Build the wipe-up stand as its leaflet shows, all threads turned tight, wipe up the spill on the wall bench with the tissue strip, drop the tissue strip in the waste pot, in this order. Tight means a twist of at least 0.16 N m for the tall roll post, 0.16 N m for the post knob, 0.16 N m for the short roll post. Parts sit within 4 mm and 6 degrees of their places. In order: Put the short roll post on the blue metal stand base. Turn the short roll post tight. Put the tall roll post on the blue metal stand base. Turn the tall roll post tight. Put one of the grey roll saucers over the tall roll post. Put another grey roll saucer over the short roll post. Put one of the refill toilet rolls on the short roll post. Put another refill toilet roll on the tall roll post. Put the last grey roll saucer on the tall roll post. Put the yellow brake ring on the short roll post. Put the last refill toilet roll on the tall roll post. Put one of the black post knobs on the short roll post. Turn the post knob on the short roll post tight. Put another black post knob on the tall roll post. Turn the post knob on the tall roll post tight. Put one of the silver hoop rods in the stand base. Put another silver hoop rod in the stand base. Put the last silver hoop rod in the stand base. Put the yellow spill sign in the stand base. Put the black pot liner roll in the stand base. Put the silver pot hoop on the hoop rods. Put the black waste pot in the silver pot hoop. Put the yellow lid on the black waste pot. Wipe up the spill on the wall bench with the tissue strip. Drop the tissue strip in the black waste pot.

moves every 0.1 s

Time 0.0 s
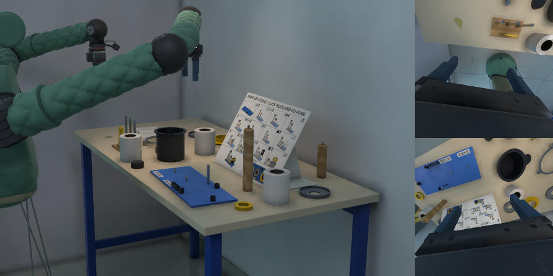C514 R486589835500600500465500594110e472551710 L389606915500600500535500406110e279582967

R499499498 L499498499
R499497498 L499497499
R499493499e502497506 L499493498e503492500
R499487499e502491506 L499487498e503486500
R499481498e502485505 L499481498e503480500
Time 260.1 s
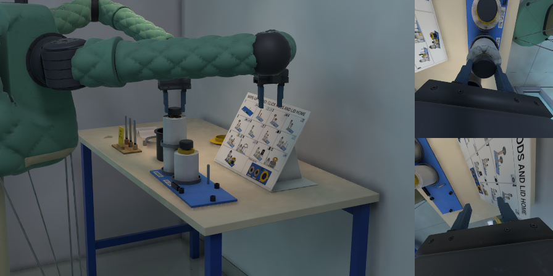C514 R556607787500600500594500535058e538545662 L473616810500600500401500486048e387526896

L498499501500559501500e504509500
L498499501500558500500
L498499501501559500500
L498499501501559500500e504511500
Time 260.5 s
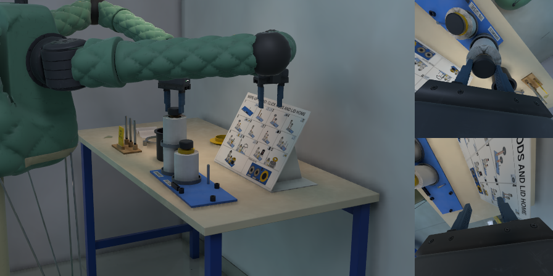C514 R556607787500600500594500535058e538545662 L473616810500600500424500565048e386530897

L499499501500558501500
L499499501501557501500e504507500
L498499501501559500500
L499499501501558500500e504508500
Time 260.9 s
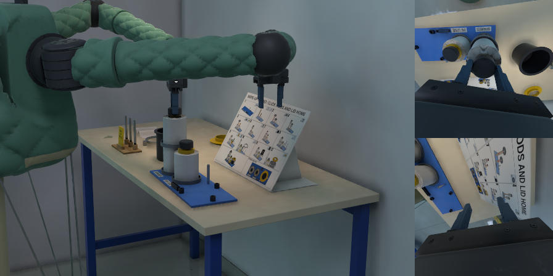C514 R556607787500600500594500535058e538545662 L473616811500600500497500600048e386532898

L499499501501558500500
L499499500501554500514e505507499
L499499500500535500500
L499499500500514500500
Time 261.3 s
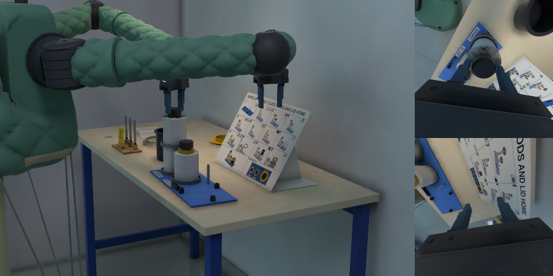C514 R556607787500600500594500535058e538545662 L473616811500600500562500578062e386534898

hold
hold
hold
L498498500501476500500e504500498
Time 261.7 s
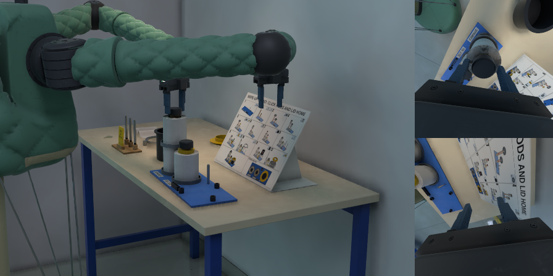C514 R556607787500600500594500535058e538545662 L473616811500600500564500577062e386534898

L498499500501453500500e503496498
L499499500500442499500
L499499500500442499500e502499499
L498498501500442500500
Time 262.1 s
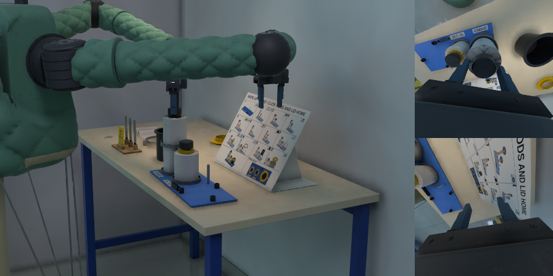C514 R556607787500600500594500535058e538545662 L473616811500600500496500600062e386532898

L498498500500442500500e503496498
L499499500500442500500
L499498500500442500500e504496497
L498499500500440500500
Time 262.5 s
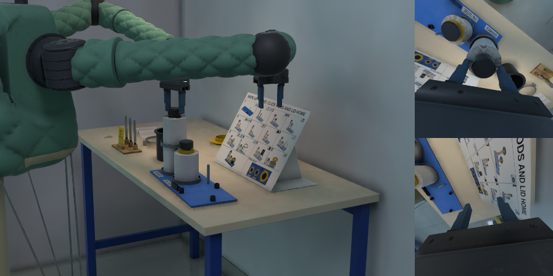C514 R556607787500600500594500535058e538545662 L473616811500600500423500564062e387529897

L498498500501442500500e505498497
L498499500501443500500e505497497
L499498500500443499500
L499499500500442499500e503497498
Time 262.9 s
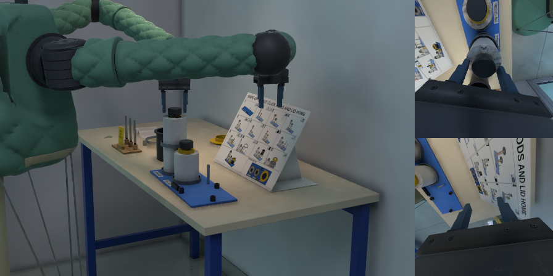C514 R556607787500600500594500535058e538545662 L473616811500600500401500487062e387526896

L498499500500441500500
L498498500500442500500e505495496
L499498500500442500500
L499498500500442500500e504494496
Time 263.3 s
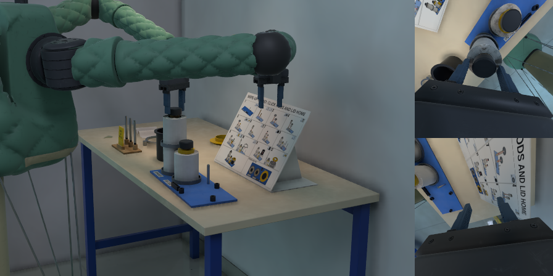C514 R556607787500600500594500535058e538545662 L473616811500600500444500417062e387523895

L498500500500442500500
L499499500500442499500e504494496
L499498500500442499500
L498498500500441500500e505492495
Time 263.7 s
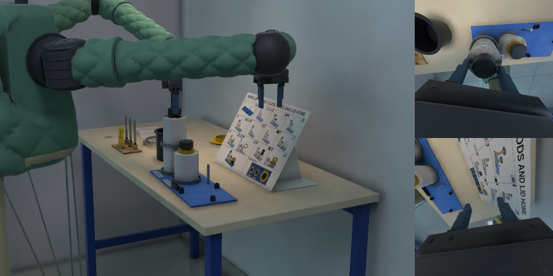C514 R556607787500600500594500535058e538545662 L473616811500600500523500403062e388519894

L498499500500441500500
L499498500500441500500
L498499500500442500500e504495496
L498499501500442499500
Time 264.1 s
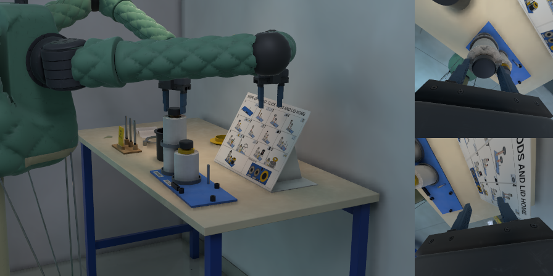C514 R556607787500600500594500535058e538545662 L473616811499600500588501453062e388515892

L499498500500442499500e505491494
L499498500500441500500
L499498500500446500500e506490493
L498499500500464500500
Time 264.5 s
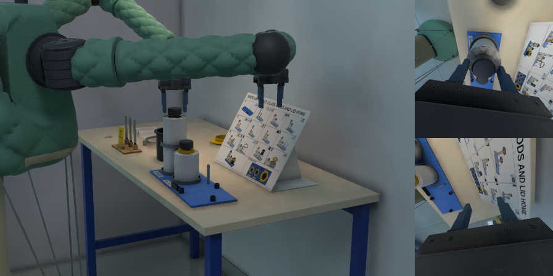C514 R556607787500600500594500535058e538545662 L473616811500600500595500531062e389509889

hold
hold
L499498500500500499479
hold
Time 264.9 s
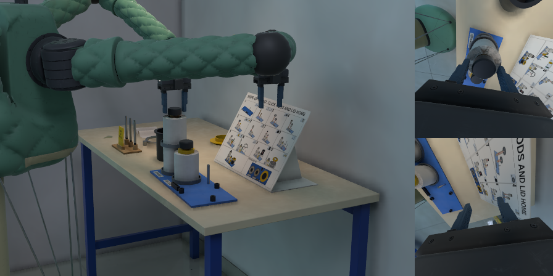C514 R556607787500600500594500535058e538545662 L473616811500600500590500543062e389508889

hold
hold
hold
hold
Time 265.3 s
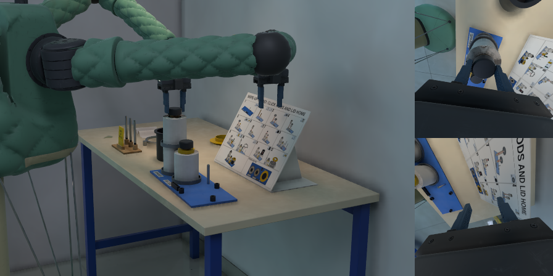C514 R556607787500600500594500535058e538545662 L473616811500600500590500543049e389508889

hold
hold
L498499500500524500500
L498499500500547500500e503517505
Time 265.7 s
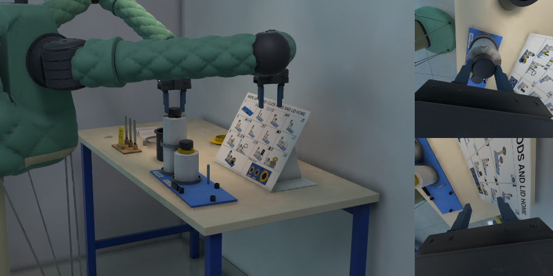C514 R556607787500600500594500535058e538545662 L473616811500600500595500532049e389509890

L498499500500557500500
L498499500500558501500e504518505
L498499500500559501500
L498499500500558500500e503516504
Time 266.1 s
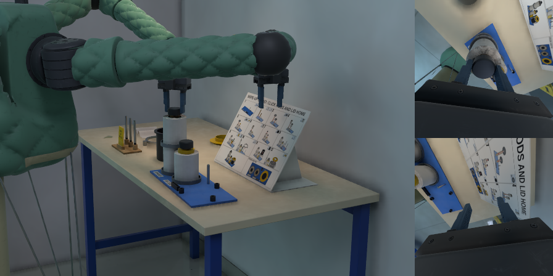C514 R556607787500600500594500535058e538545662 L473616811500600500588500452049e388515892

L498499500500557500500
L498499500500559501500e504515503
L498499500500559501500
L498499500501557500500e504514502
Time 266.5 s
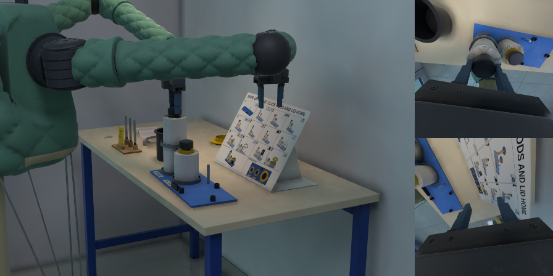C514 R556607787500600500594500535058e538545661 L474616811500600500524500403049e388519894

L498499500501558500500
L497499500500559500500e503512502
L497499501500559500500
L498499501501558500500e504511501
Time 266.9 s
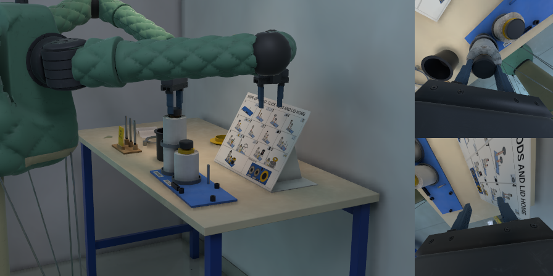C514 R556607787500600500594500535058e538545662 L473616810500600499444500417049e387523895

L498499501501557500500
L498499501501558500500e503510501
L498499501501558500500
L498499501501559500500e503509501
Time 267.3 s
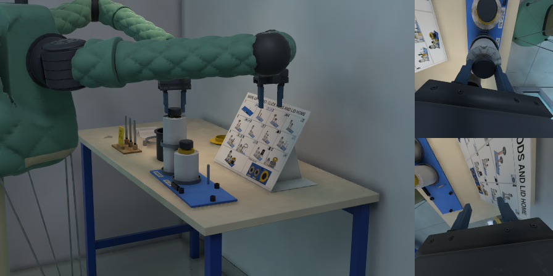C514 R556607787500600500594500535058e538545662 L473616810500600500401500485049e387526896

L498499501500558500500
L498499501500558500500e503510501
L498499501501557500500
L499499501501559500500e503509501
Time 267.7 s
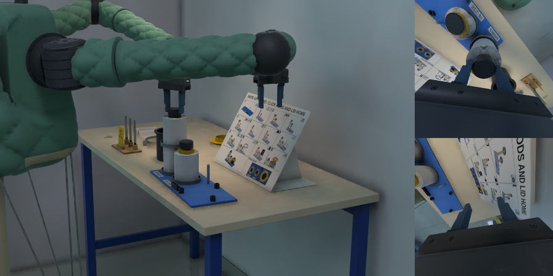C514 R556607787500600500594500535058e538545662 L473616810500600500423500564049e387529897

L499499501500558500500
L499499501500559500500e503509500
L499499501500558500500
L499499501500558500500e503508500
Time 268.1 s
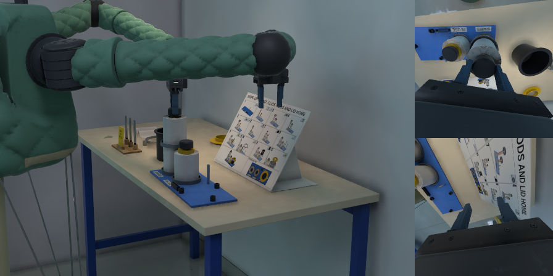C514 R556607787500600500594500535058e538545662 L473616811500600500495500600049e386532898

L499499501500558500500
L499499500500556500500e503507500
L499499500500536500500
L499499500501517500500
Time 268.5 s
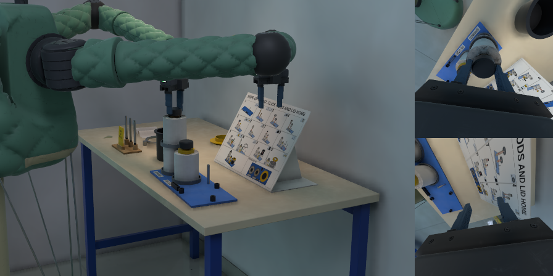C514 R556607787500600500594500535058e538545662 L473616811500600500559500581049e386533898

hold
hold
L498499500500502499517
hold
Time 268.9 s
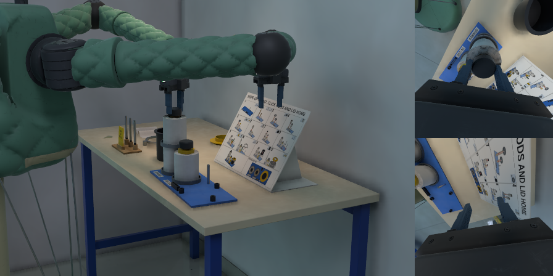C514 R556607787500600500594500535058e538545662 L473616811500600500562500579049e387533898

hold
L499499500500501500500
hold
hold
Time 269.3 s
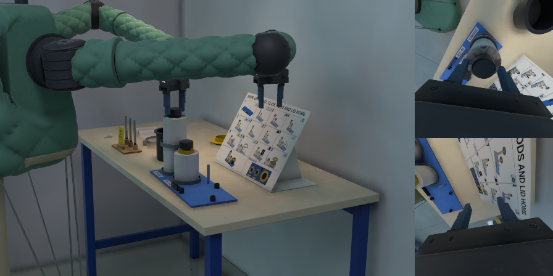C514 R556607787500600500594500535058e538545662 L473616811500600500563500578066e387533898

hold
L498487500
L497475502500499500496
L491471514500491500500
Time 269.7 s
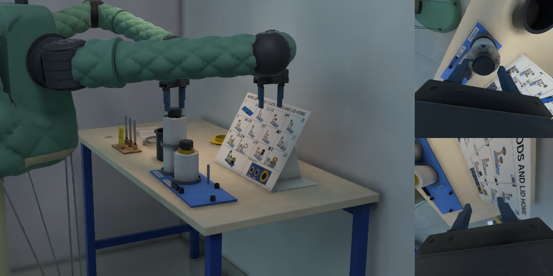C514 R556607787500600500594500535058e538545662 L473612811500600500563500578066e385531898

L483477527500483500490e471491511
L476490541500476500500e460498516
L473503547500473500494e455506518
L472513550500472500500e454513517
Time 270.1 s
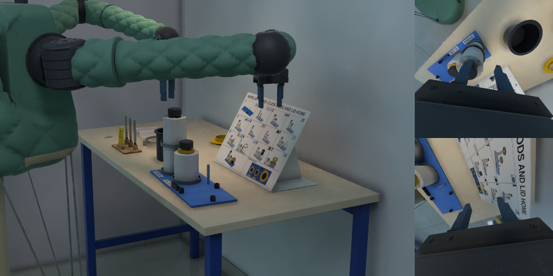C514 R556606787500600500594500535058e538545662 L465607825500600500536500593050e369529904

L472515550500472500494e454514515
L472515549500471500500e454514513
L472515548500471500494e455515511
L472516549501472500500e455513509
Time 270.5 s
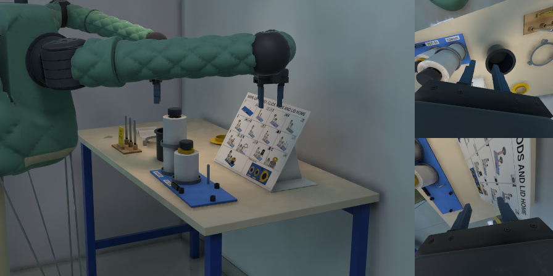C514 R556607787500600500594500535058e538545661 L454614846500600500496500600038e348534910

L472515550501472500500
L472515549501472500500
L472515549500472500500e460514503
L472516549500472500500e463513501
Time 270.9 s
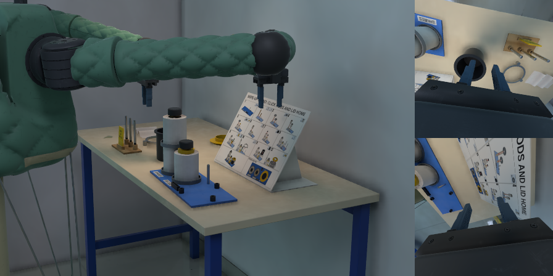C514 R556607787500600500594500535058e538545661 L443621866500600500456500590038e327539912

L473515548500472500500e465512500
L473515547501472500500e468513499
L473515548501472500500e470512498
L472516549501472500500e472511497
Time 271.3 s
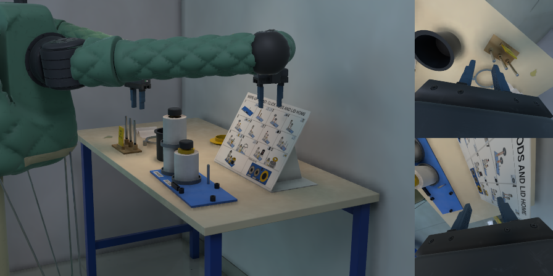C514 R556607787500600500594500535058e538545661 L431628887500600500424500565038e310544911

L473515548500472500500
L475514545500474500500
L478512539501477500500
L482509531501482500500
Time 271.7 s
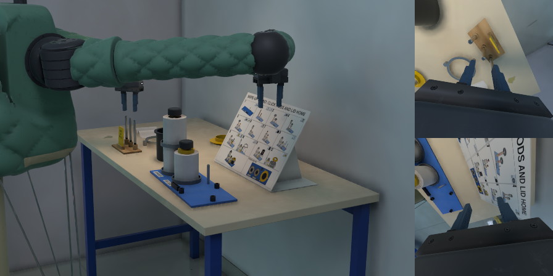C514 R556606788500600500594500535058e538545662 L421634906500600500406500533038e298548909

L486507524500485500500
L491504514500491500500e501500500
Re501499506 L495501509501494500500
L498499503
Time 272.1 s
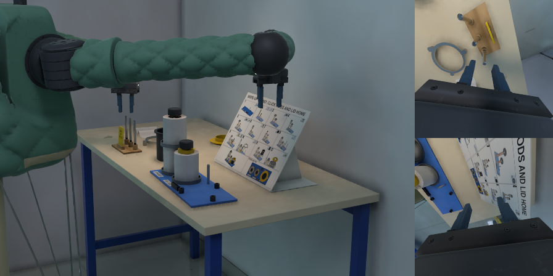C514 R556607788500600500594500535058e538545662 L417637913500600500402500518038e294549908

L499498500
hold
hold
hold
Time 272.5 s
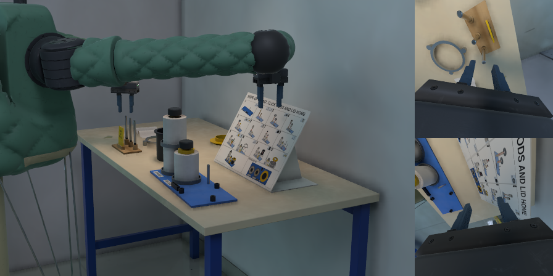C514 R556607788500600500594500535058e538544662 L417637914500600500402500518038e294548908

hold
L501498498
L501497497
hold
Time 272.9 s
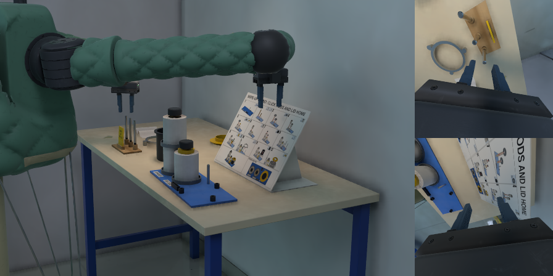C514 R556606788500600500594500535058e538544662 L417637914500600500402500518038e294548908

L500498498
hold
hold
hold
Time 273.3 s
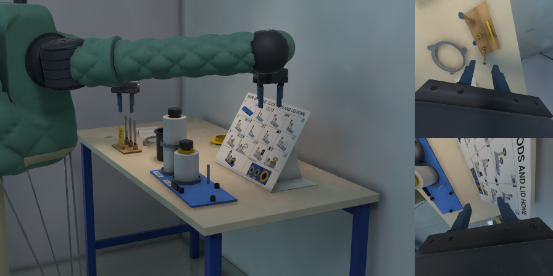C514 R556606788500600500594500535058e538544662 L417637913500600500402500518038e294548908

hold
hold
hold
hold
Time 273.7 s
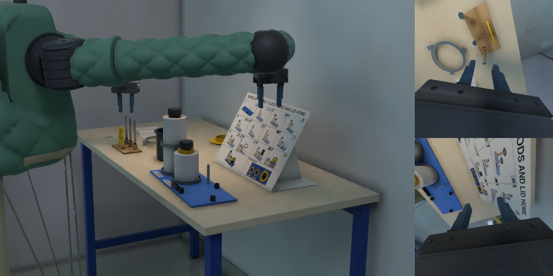C514 R556606788500600500594500535058e538544662 L417637913500600500402500518038e294548908

L499509500
L498521501
L498530500
L499531500500499500500
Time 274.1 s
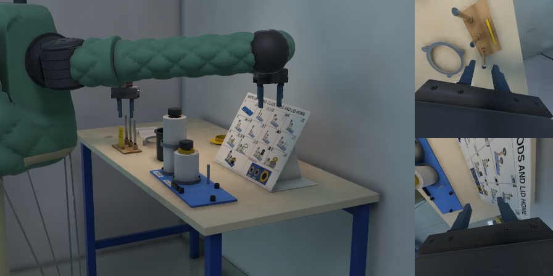C514 R556606787500600500594500535058e538544662 L417645914500600500402500518038e295551909

L500524499
L500514499500500500500
L499505498
hold
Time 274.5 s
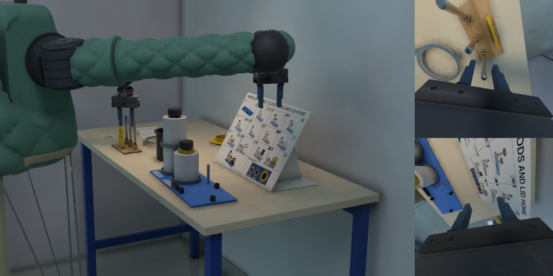C514 R556607788500600500594500535058e538544662 L417653914500600500401500517038e297553909

hold
L500498499500500500462
hold
hold
